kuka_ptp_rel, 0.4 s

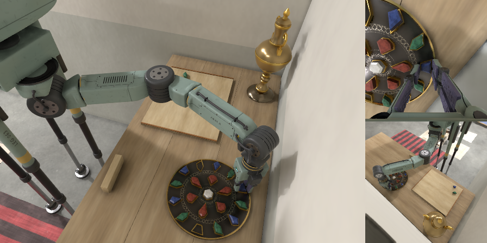R joints -36 94 90 58 -93 -92 32, 885 82 31, 0 0 -100, 80 60 0, 27. Torso joints 602. Base. Camera 862 -341 794, -28 59 -76, 90 43 0

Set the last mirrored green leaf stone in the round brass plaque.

PTP_REL {A1 -0.96, A2 1.60, A3 -1.64, A4 0.81, A5 -0.55, A6 -2.17, A7 -0.01}
